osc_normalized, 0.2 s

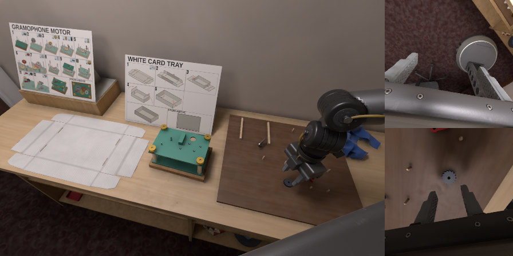R 313 -431 72, 0 1 -100, -100 2 0, 44. L 295 458 312, 0 0 -100, 0 -100 0, 110. Base. Head -17 48. Camera 124 -23 649, 64 -19 -75, -29 -96 0

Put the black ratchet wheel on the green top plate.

[-0.023, -0.051, -0.103, -0.001, 0.000, -0.005, 0.19, 0.000, 0.000, 0.000, 0.000, 0.000, 0.000, -1.00, 0.000, 0.000, 0.000, 0.000, 0.000]
